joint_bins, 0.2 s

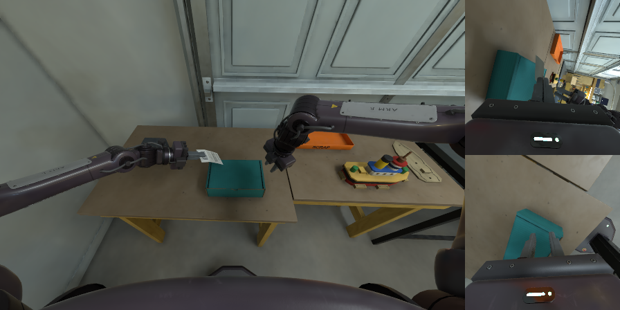R joints 107 41 -115 106 -64 2 35, 510 -152 165, 18 9 -98, -85 -48 -20, 26. L joints 69 64 -93 99 -13 24 -27, 562 131 169, 37 -83 -42, 17 -38 91, 0. Torso joints 816. Base. Head 0 49. Camera 135 2 664, 66 0 -76, 0 -100 0

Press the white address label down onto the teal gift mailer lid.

125 94 133 94 109 150 179 61 138 96 124 110 109 151 114 10 127 128 128 128 128 128
